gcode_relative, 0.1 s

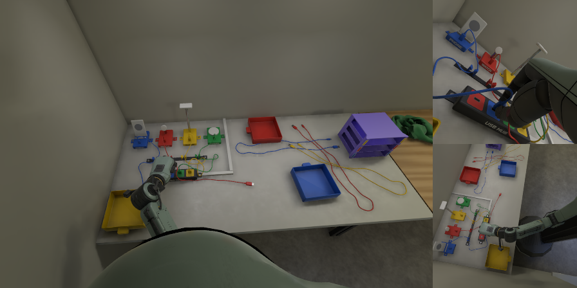R 610 46 63, 29 -22 -93, 89 -29 34, 0, tips 20 42 148, 22 67 151, 8 53 79, -14 51 71. Base. Head -17 51. Camera 102 -22 848, 60 -18 -78, -29 -96 0

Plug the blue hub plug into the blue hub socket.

G91 G1 X-1.3 Y0.5 Z-0.3 A0.0 B0.0 C0.0 S0.2
